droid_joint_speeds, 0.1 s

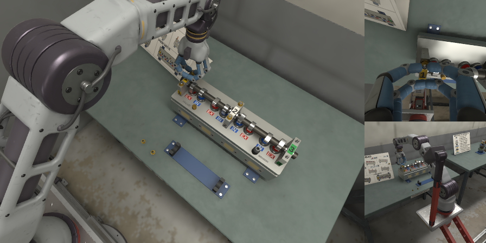R joints -3 48 63 -2 80 84, 912 26 1059, -19 -4 -98, 16 -99 1, 7, tips 18 -12 131, 18 11 130, -18 5 129, -18 -5 129. Torso joints 470. Base. Camera 558 -249 1639, 32 28 -91, 65 -76 -1

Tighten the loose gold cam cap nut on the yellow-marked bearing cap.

[0.12, -0.01, 0.04, 0.47, -0.10, 1.92, 1.00, 0.000, 0.000, 0.000, 0.000, 0.000, 0.000, 0.000, 0.000, 0.000, 0.000, 0.000, 0.000, 0.000, 0.000, 0.000, 0.00]
